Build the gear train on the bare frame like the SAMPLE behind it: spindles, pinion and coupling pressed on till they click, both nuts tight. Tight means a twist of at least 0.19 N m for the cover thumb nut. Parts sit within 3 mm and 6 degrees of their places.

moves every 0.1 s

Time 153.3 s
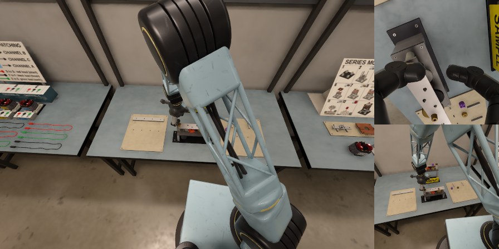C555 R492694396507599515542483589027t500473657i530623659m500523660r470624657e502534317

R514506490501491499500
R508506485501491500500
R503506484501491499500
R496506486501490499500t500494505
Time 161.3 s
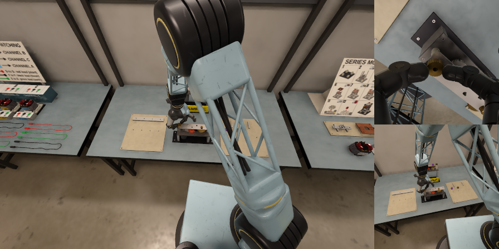C555 R490696385500600500581500559017t500477658i530595676m500518660r470596676e506533320

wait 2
R500502499
R500501499t500514493m500477487
R500500499t500505498m500491496
R500499499t500499500m500499500
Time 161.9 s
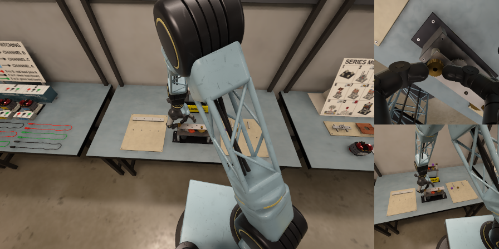C555 R490696385500600500582500557017t500477658i530595676m500517660r470595677e506533319

Rm500501500
Rt500498500
Rt500498500m500502500
Rt500496500m500504500
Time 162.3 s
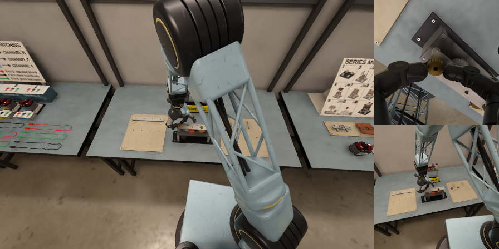C555 R490696385500600500582500557020t500476658i530595676m500519660r470595677e506533319

Rm500504500
R503495501t500498500i500512494m500504500r500513493
R508486501500499500500i500519489r500517491
R521483502500496500500t500501500i500520488r500519489
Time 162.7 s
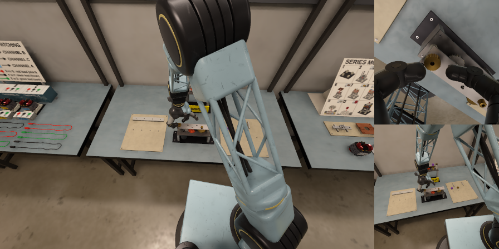C555 R492692385500600500582500558026t500473658i530608670m500523660r470607670e508531318

R539488504500490500500i500516489r500516489
R550496506499485500500i500513490r500511491
R552500507499483500500i500509493r500510492
R550502506500482500500r500507494
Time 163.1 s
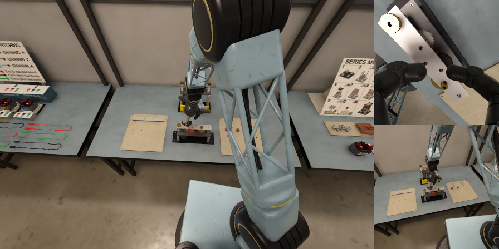C555 R513690388500600500566500575026t500474658i530623658m500523660r470622659e521528321

R547502505500482500500
R546504505500483500500i500501499
R544505505500483500500r500502498
R543505505500482500500
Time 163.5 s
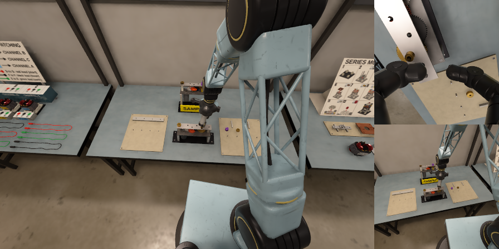C555 R533692390500600500544500590026t500474658i530624658m500523660r470623659e535527326

R543506505500482500500
R543507505500483500500
R542508505500483499500
R542508505500483499500
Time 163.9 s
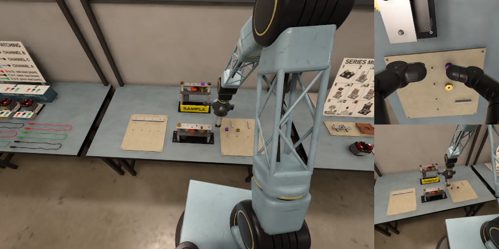C555 R551695392500600500518500598026t500474658i530623658m500523660r470623659e549528330

R542510504500482500500
R543512505500482500500
R544513505500483500500
R544515505500483500500
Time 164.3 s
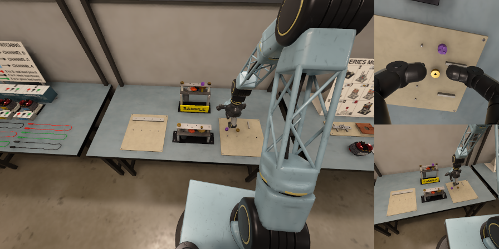C555 R570701394500600500490500600026t500474658i530623658m500523660r470623659e564532335

R545519505500483500500
R544525505500483500500
R540532504500484500500
R530534503501488500500
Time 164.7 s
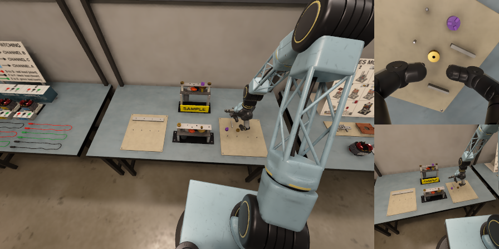C555 R588713397500600499466501594026t500474658i530623658m500523660r470623659e580541342

R516530502
R505521500
hold
hold
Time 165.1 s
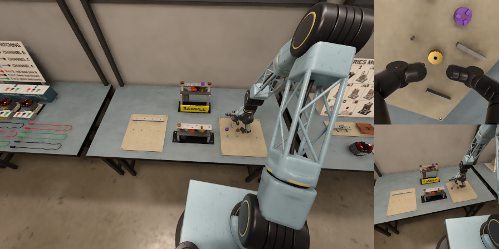C555 R591720397499600500464500593026t500474658i530623658m500523660r470623659e585547346

hold
hold
R500510500
R500519500500499499500
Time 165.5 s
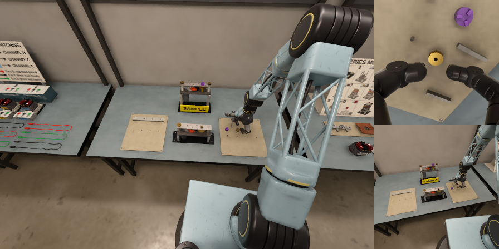C555 R591723397500600500464500593026t500474658i530623658m500523660r470623659e585548348

R500521500
R500516500t500502500m500498500r500502498
R500510499t500505500m500495500
R500505500m500495500
